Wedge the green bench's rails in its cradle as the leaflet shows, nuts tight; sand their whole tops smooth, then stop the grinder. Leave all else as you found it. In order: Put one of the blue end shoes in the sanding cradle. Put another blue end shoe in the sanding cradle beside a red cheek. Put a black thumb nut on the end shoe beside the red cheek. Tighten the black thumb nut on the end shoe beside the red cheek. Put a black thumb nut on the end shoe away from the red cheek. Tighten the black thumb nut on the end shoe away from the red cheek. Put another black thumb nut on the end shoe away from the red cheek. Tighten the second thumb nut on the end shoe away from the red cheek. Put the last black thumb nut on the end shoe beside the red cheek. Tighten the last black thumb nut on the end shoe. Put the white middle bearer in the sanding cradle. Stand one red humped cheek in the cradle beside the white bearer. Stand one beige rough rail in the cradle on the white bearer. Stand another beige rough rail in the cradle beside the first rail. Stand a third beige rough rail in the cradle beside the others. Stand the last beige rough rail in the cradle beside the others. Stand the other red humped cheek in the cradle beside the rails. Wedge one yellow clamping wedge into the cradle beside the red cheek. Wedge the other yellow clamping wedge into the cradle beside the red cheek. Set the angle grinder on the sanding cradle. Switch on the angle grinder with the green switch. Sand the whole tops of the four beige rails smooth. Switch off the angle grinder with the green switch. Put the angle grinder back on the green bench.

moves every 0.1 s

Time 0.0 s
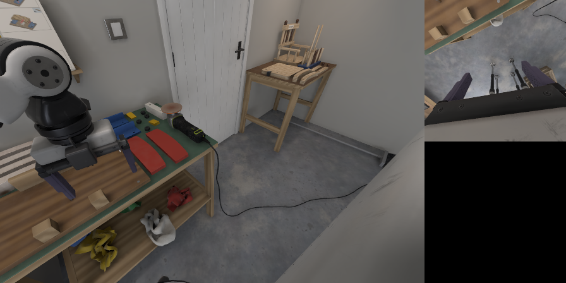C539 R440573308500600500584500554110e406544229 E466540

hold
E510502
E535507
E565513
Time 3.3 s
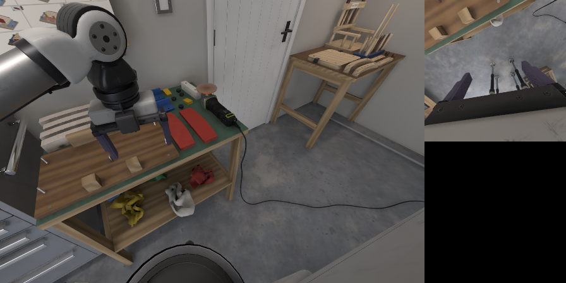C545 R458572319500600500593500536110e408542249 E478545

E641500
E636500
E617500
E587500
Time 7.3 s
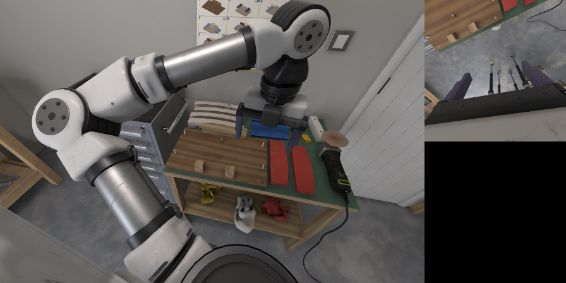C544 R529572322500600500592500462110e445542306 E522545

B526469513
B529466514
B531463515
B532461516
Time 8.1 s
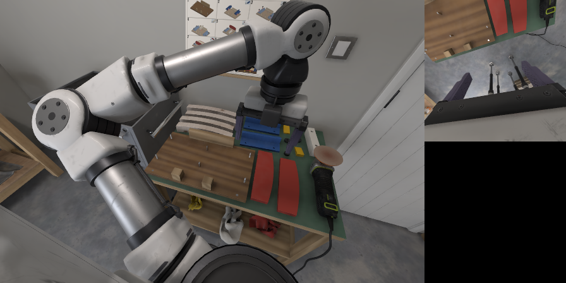C545 R529572322500600500592500462110e445542305 E522545

B536457518
B536457518
B535458518
B534459517
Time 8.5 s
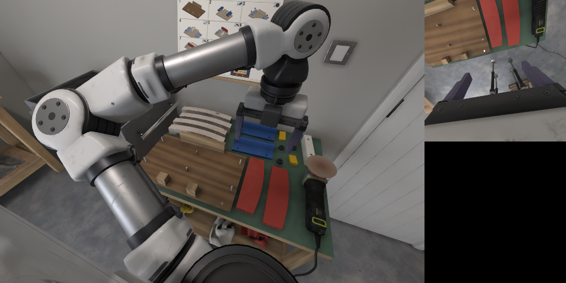C545 R529572322500600500592500462110e444542305 E522545

B533460516
B532462516
B529465515
B527468513
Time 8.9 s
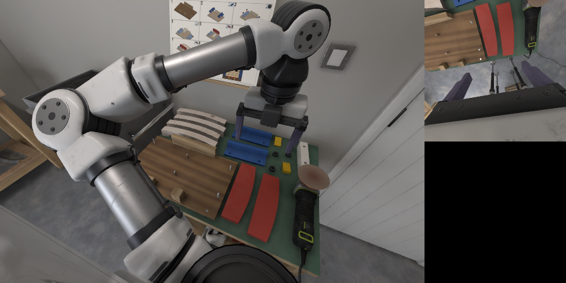C545 R529572322500600500592500462110e446542306 E522545

B524471512
B521475511
B518478509
B515482507
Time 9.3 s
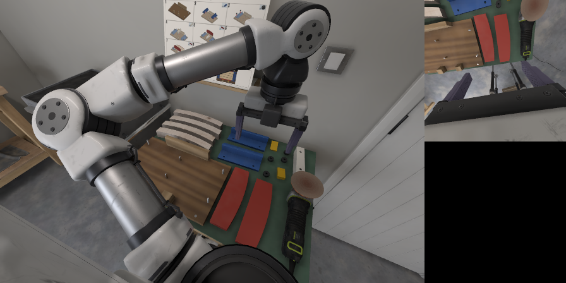C545 R529572322500600500592500462110e444542305 E522545

B512486506
B508490504
B505494503
hold
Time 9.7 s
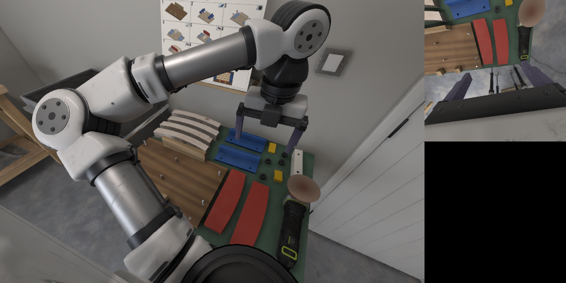C545 R529572322500600500592500462110e445542305 E522545

hold
hold
hold
hold
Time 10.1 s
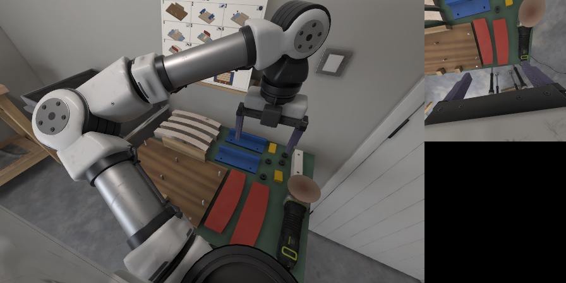C545 R529572322500600500592500462110e444542306 E522545

R500511510501493500460
R500523520501486499460
R501528524501483499460
R501529525502483499500
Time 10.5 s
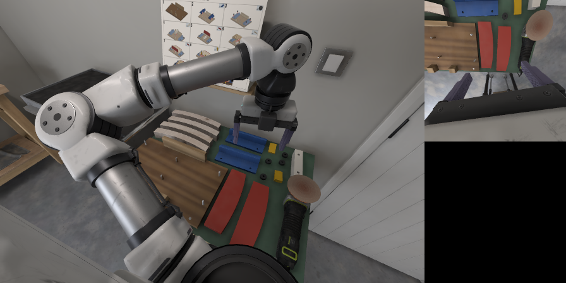C545 R530581330501600501598499481102e444544306 E522545

R501529525502483499500
R501529525502482499460
R501528526502482499460e501503503
R501528526502483498466e502504504
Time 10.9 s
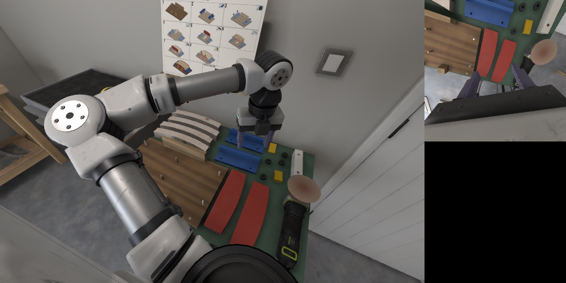C545 R530594342502600504600498507065e444546308 E522545

R501528525501483498500
R501529525501483498500
R501529525502482498500
R500529525502482498500
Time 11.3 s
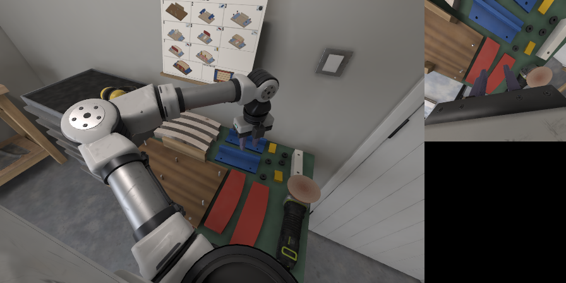C545 R530606353503600506594495533036e446550311 E522545

R500528525501482498500
R501528525501483498500
R501529525501483498500
R501529525502483498500
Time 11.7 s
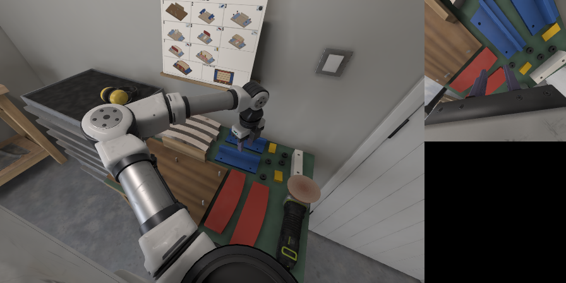C545 R531617362504600508584492554036e448555315 E522545

R501528525502482498500
R501528525501482498500
R501529525501483497500
R501529525501483497500
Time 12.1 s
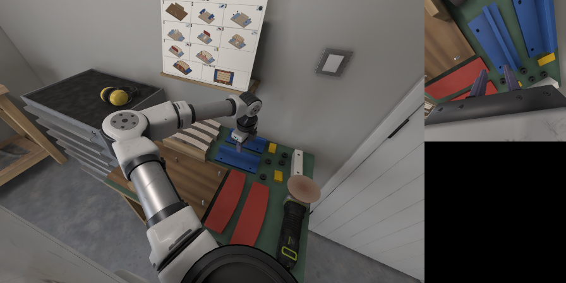C545 R531632375505599511564488576036e452562320 E522545

R501528525501483497500
R501528524501483498500
R501529520501486498500
R501528515501490498500
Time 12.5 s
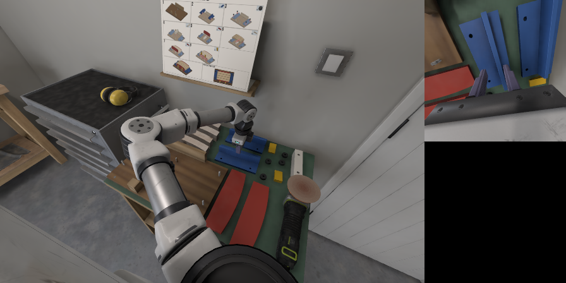C545 R532644384506599512544486589036e456569324 E522545

R500518508501495499500
hold
hold
R500499500500500500500
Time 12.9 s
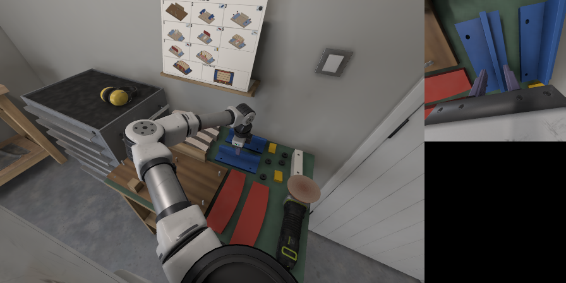C544 R532647386506599513542485590036e457572325 E522545

R500502501
R501511503
R501520505500499500500
R501521505
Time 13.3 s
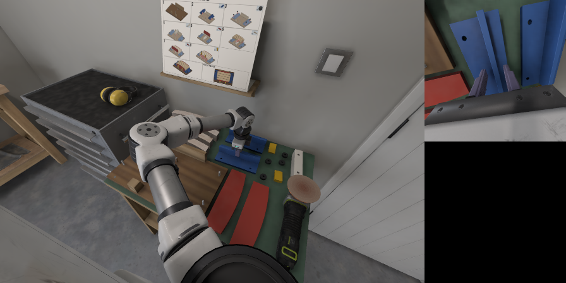C545 R532653387506599513541485590036e458574326 E522545

R501516503
R501509501
hold
R500500500
R500499500500500500464
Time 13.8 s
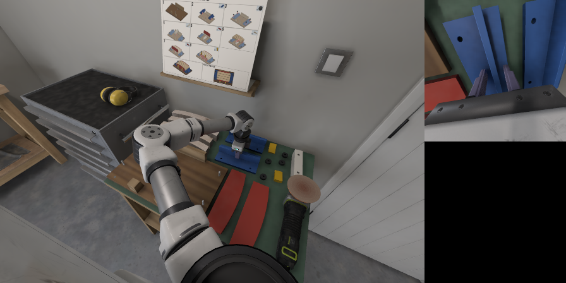C545 R533656388506599513541485590036e459577326 E522545

hold
R500500500
hold
hold
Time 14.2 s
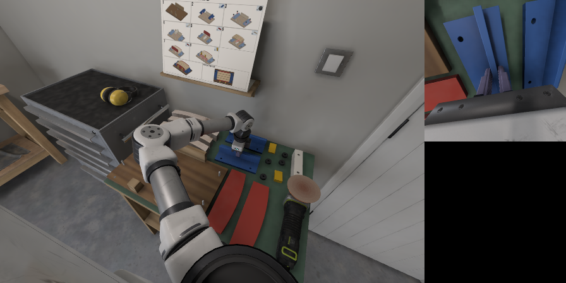C545 R533656388506599513541485590015e459577326 E522545

hold
hold
hold
R499484496
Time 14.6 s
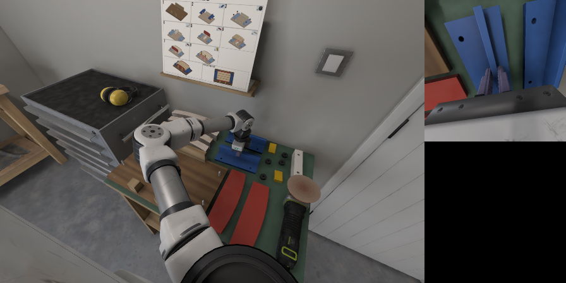C545 R533656388506599512541486590013e460577326 E522545

R498469492
R496467485501495499500
R494474480500489498500
R494481481499485498500
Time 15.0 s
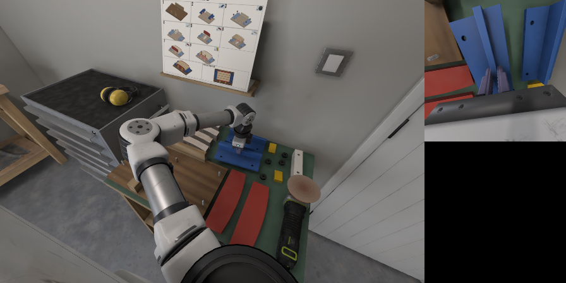C545 R531644382506599513533486593011e454569323 E522545

R495486485498483498500
R495488487498482498500
R494489488498482498500
R492489488498482498500
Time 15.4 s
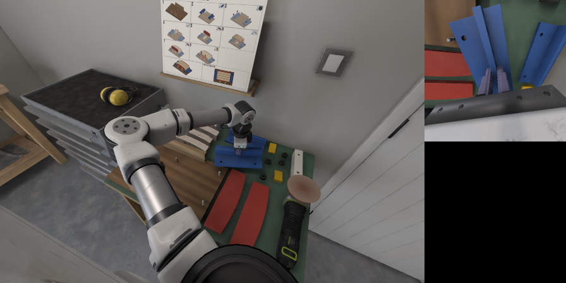C545 R529639376506599512511487599011e450565319 E522545

R489489490499482498500
R487490492499482498500
R485492493498481498500
R485493494498481498500
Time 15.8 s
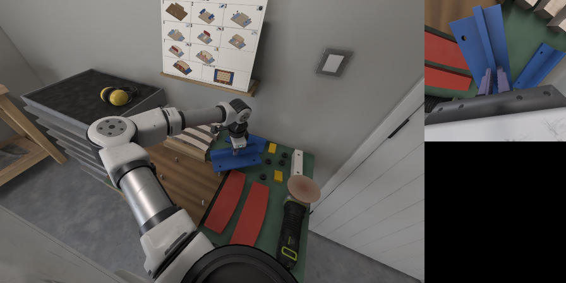C545 R523635372506599511479490597011e446562315 E522545

R484493496499482498500
R483494498499482498500
R483495499499482498500
R483495499498482499500
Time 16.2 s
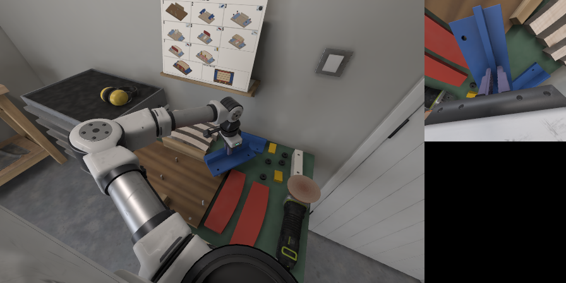C545 R516633371506599511453493588011e441561310 E522545

R483496500498482499500
R482496501499482499500
R482497501499482498500
R483497501499481498500
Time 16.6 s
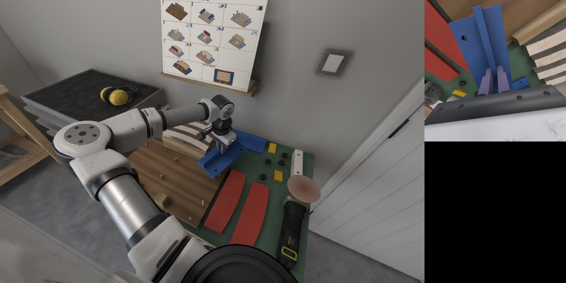C545 R508631371505599510430496572011e438559306 E522545

R483497501499481498500
R482497501499482499500
R482497501499482499500
R482497501499482499500
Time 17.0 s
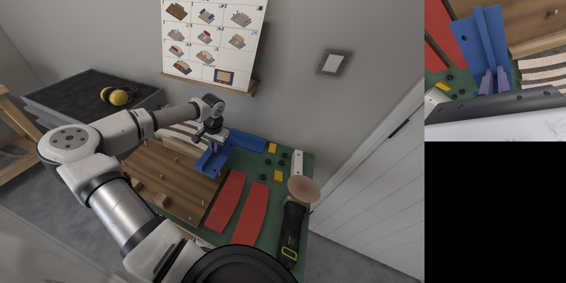C545 R500631372504599509413499549011e435558302 E522545

R483497501499482498500
R483497501499482498500
R482496501499481499500
R482496501499481499500
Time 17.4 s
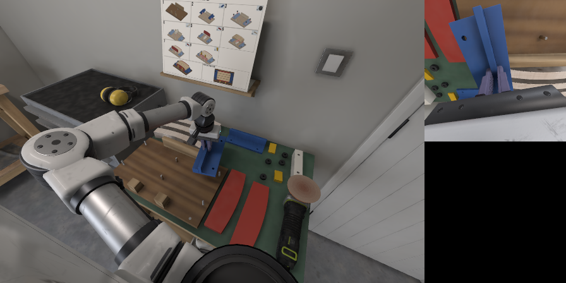C545 R493630372504600509403502523011e432557299 E522545

R483497501499482499500
R483498501498482499500
R483497501498482499500
R482497501499482499500
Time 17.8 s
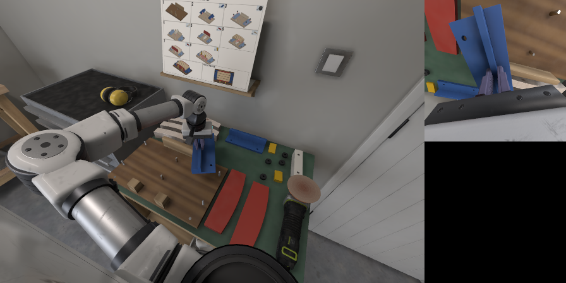C545 R485629373504600507400504495011e431555296 E522545

R482497501500482499500
R482497501499481499500
R482497501499481499500
R483497502499482499500
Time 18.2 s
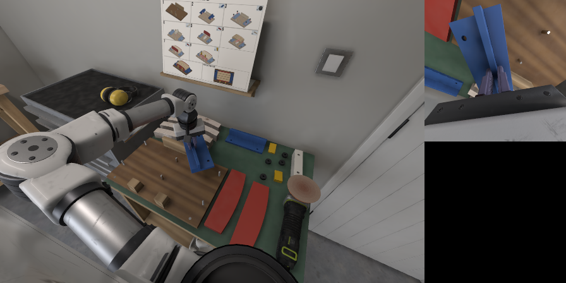C545 R477628373503600507406505467011e429554293 E522545

R483496502499482499500
R483496501499482499500
R482497501499482499500
R482497501499482499500e497501495
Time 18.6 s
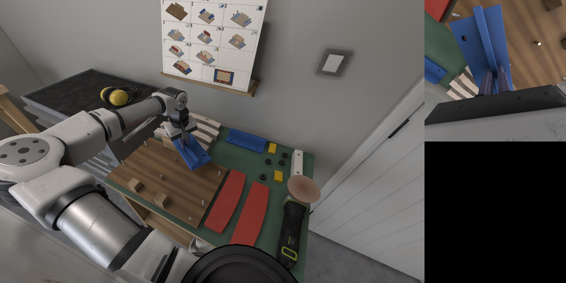C545 R471627374503600506416506446011e428553290 E522545

R483497501499481499500
R483497501500481500500
R482497501500482500500
R482497501499482499500
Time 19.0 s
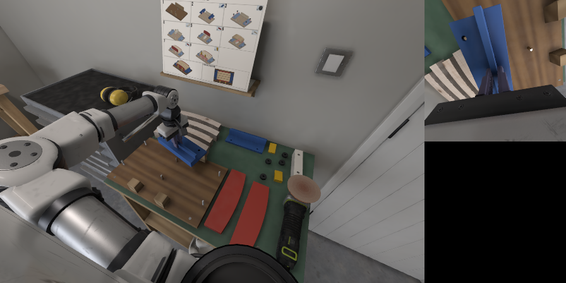C545 R462626375502600506438506422011e427552288 E522545

R482497501499482499500
R483497501499482500500
R483496501499481500500
R483496501499481499500
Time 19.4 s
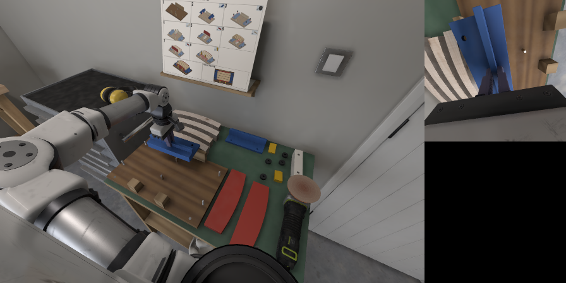C545 R455625375502600505462505408011e427551287 E522545

R482497501499482499500
R482497501500482500500
R482497501500482500500
R483497501499482499500
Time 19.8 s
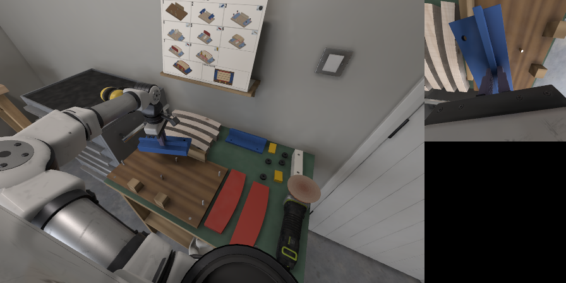C545 R448624376502600505485505401011e427550286 E522545

R482497501499481499500
R482497501499481500500
R483497501499482500500
R483496502500482500500
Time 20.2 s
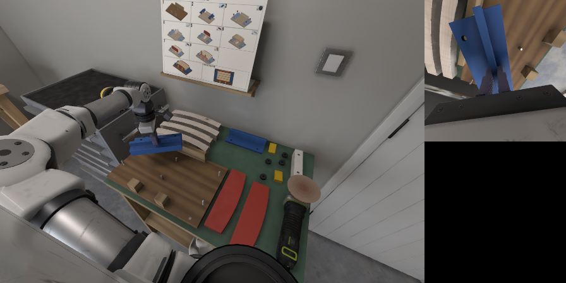C545 R439623377502600503517503402011e427549286 E522545

R483497502500482500500
R482497501499482500500
R483497501499481500500
R483497501500481500500
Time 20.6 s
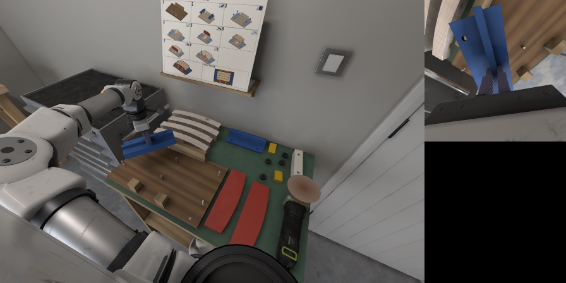C545 R432622377501600503544502410011e428549286 E522545

R482498501500482500500
R482499502499482500500
R483500503499482500500
R484502504500482500500
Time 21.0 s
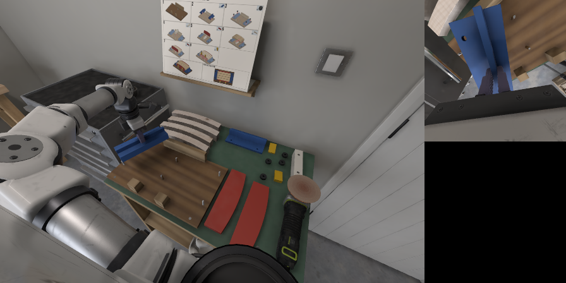C545 R425622378501600502564501424011e428549288 E522545

R483503503500481500500
R484504504499481500500
R485508506499483501500
R485519511500487501500
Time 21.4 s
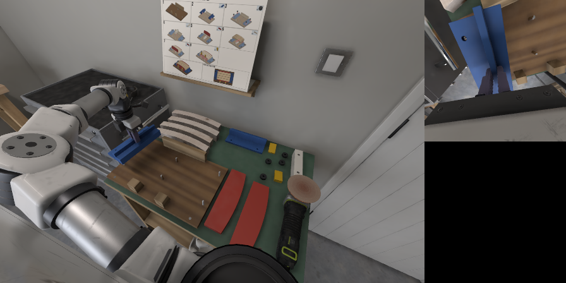C545 R418624380501600501583500445011e429552291 E522545

R485529514500492500500
R488535514
R492533511
R496520505501500501500
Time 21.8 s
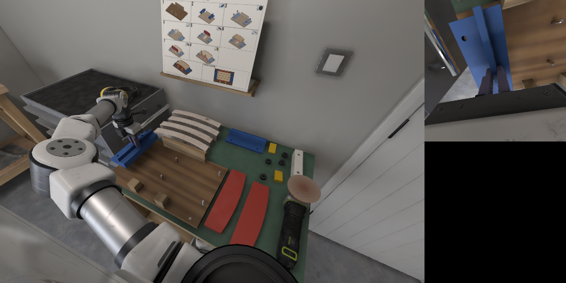C545 R412638386501600501589499454011e431562299 E522545

R499506501
hold
hold
hold
R501501501
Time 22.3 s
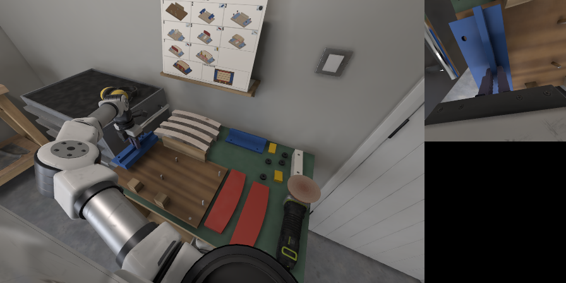C545 R411640386500600502589501454011e431563299 E522545

R501503501
R501505501
R500505500
R500505500
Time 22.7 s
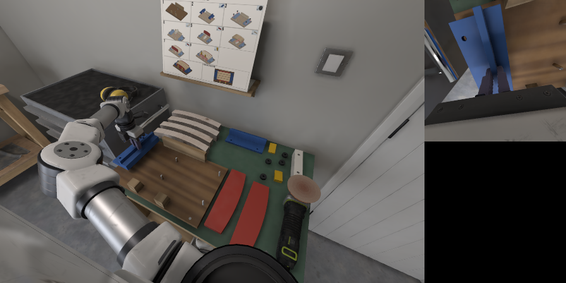C545 R412642387500600502589501454011e431564300 E522545

R500504500
R500504500
R500504500
R500505500
